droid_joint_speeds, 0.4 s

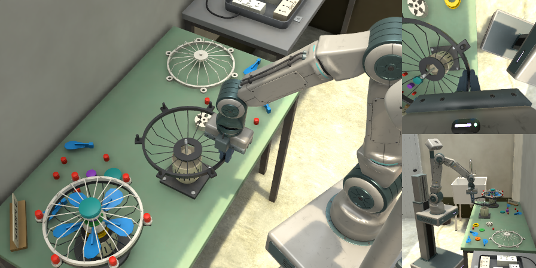R joints -9 5 26 127 -5 45 -75, 363 204 177, 5 2 -100, -92 -40 -6, 5. Torso joints 481. Base. Camera -213 714 1199, 51 -38 -77, -60 -80 0

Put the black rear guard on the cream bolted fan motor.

[0.00, 0.02, 0.00, 0.01, -0.01, -0.02, 0.01, 1.00, 0.000, 0.000, 0.000, 0.000]
